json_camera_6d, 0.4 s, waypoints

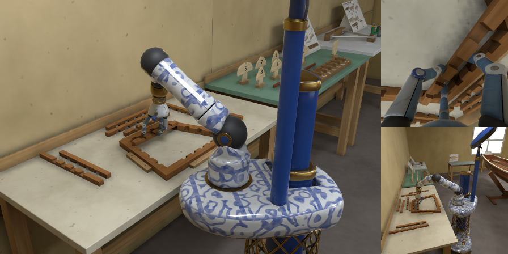R -144 23 1755, -7 87 48, -79 -35 51, 60, tips 0 -6 146, 47 28 147, -47 26 147. Base. Camera 791, -1 -91 -42
{"arm": {"position": [-0.144, 0.023, 1.755], "rotation": [-0.611, 0.344, -0.713, -0.788, -0.345, 0.510], "gripper": 0.060, "thumb": [0.000, -0.006, 0.146], "index": [0.047, 0.028, 0.147], "middle": [-0.047, 0.026, 0.147]}, "base": [0.000, 0.000, 0.000]}

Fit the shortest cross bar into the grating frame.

{"arm": {"position": [-0.142, 0.024, 1.754], "rotation": [-0.610, 0.346, -0.713, -0.792, -0.306, 0.529], "gripper": 0.046, "thumb": [0.000, 0.004, 0.141], "index": [0.042, 0.018, 0.147], "middle": [-0.041, 0.017, 0.146]}, "base": [0.000, 0.000, 0.000]}
